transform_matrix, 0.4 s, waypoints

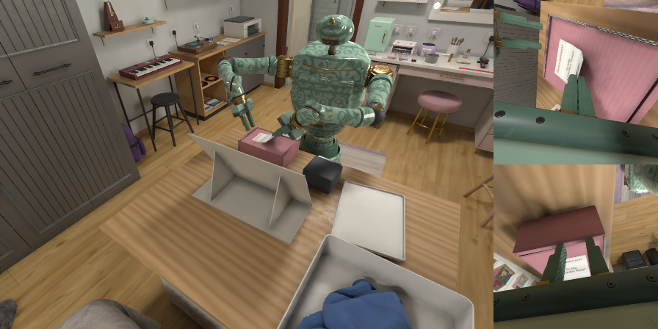R 525 -265 97, 8 41 -91, -98 18 0, 30. L 581 -118 119, -13 -69 -71, 13 70 -70, 0. Base. Camera 1508 178 727, -71 -33 -62, -41 91 -2
right matrix: -0.167 -0.983 0.077 0.525 -0.893 0.184 0.412 -0.265 -0.419 0.000 -0.908 0.097; gripper: 0.030
left matrix: -0.983 0.130 -0.128 0.581 0.183 0.698 -0.692 -0.118 -0.001 -0.704 -0.710 0.119; gripper: 0.000
base: 0.000 0.000 0.000

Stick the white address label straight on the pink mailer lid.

right matrix: -0.169 -0.983 0.069 0.550 -0.915 0.183 0.361 -0.247 -0.367 -0.002 -0.930 0.114
left matrix: -0.983 0.128 -0.130 0.582 0.182 0.699 -0.691 -0.111 0.002 -0.703 -0.711 0.108
base: 0.000 0.000 0.001
